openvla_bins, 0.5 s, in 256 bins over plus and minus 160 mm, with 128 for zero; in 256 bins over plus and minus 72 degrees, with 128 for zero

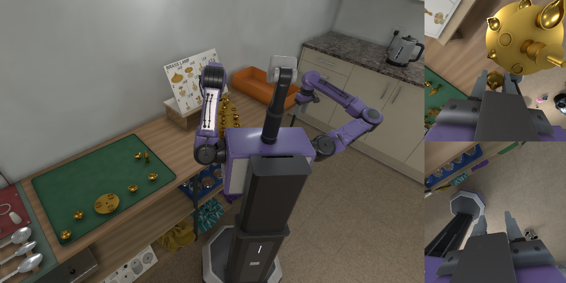R 496 -167 1420, -4 75 66, 88 -29 38, 42. L 1 -199 1413, -5 74 67, 99 14 -8, 36. Base. Camera 1832, 4 -74 -67

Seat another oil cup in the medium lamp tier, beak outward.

128 128 128 128 128 128 114 154 128 130 128 132 132 0 128 128 128
